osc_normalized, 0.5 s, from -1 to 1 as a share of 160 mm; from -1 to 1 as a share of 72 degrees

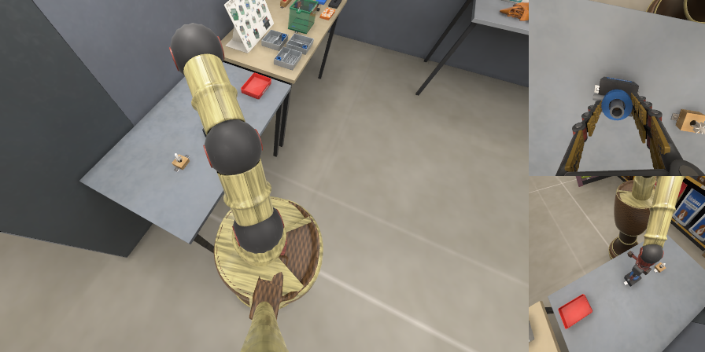R 420 -546 112, 0 0 -100, 3 100 0, 57. Camera -10 122 936, 10 -45 -89, -97 -23 0

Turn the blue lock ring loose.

[0.000, 0.001, 0.002, -0.003, 0.006, 0.829, 0.26]
